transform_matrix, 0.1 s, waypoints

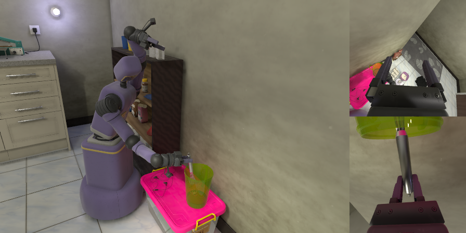R 576 -173 560, 82 55 -15, -57 82 -4, 20. L 393 -116 1117, 93 -26 -27, -13 -90 42, 68. Camera 730 -1168 1219, -22 90 -39, 97 24 3
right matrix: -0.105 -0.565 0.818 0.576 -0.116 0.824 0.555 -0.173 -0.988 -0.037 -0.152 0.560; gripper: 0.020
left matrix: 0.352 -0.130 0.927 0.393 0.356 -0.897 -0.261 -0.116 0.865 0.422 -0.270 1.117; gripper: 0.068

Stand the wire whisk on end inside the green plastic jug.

right matrix: -0.110 -0.528 0.842 0.572 -0.073 0.849 0.523 -0.182 -0.991 -0.004 -0.132 0.508; gripper: 0.010
left matrix: 0.347 -0.132 0.928 0.392 0.364 -0.893 -0.263 -0.116 0.864 0.430 -0.262 1.117
